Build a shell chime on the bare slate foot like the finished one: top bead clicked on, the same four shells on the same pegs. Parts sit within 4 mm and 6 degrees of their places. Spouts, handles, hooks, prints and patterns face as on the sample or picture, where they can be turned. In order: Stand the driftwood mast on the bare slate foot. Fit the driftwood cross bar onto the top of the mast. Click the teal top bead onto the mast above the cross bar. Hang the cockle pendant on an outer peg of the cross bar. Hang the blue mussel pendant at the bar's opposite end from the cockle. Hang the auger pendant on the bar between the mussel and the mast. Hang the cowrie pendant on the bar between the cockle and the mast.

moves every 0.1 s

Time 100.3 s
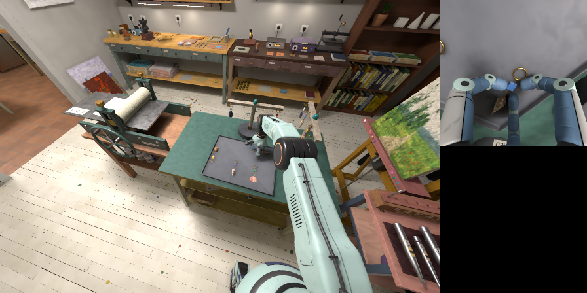C550 R562689399500600500516500599025t500480632i518510632m482510632e559590319

hold
R499501500i496498500m504498500
Rt500504500i496498500m504497500
R500500500i496498500m504497500
Rt500499500i499499500m501499500
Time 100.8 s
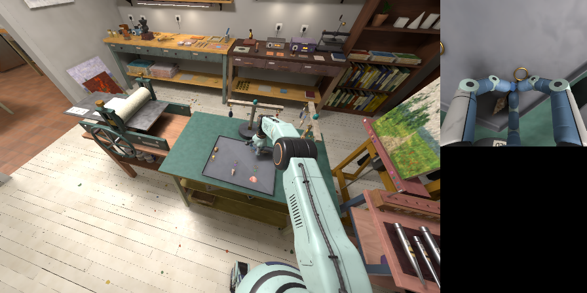C550 R562689399500600500516500599014t500486632i513508633m487508633e559590319

R500497500t500506496i491494493m509495493
R500495499t500512491i483490485m517490485
R500490499t500513491i482490485m518490485
R500486500t500510493i487493490m513493490
R500485501t500509494i488493491
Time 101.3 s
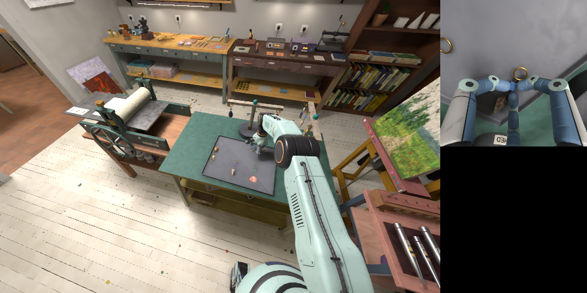C550 R562685398500600500516499599013t500485633i513507633m487507633e559587319

R500488500i488494491m512494491
R500492500t500508494i489494492
R500496500m511494492
R500499500
hold
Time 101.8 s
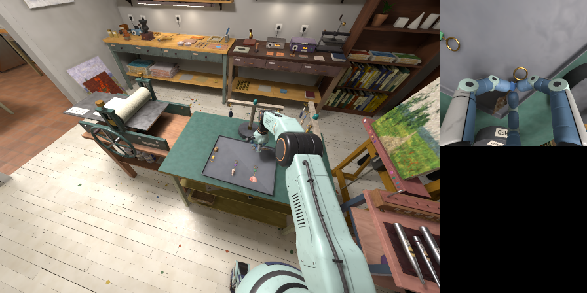C550 R562681399500600500516500599013t500485633i513507633m487507633e559584318

hold
hold
R497493503502502501500
R493485508505505502500
R488477513508508503500
R484474516511510504500
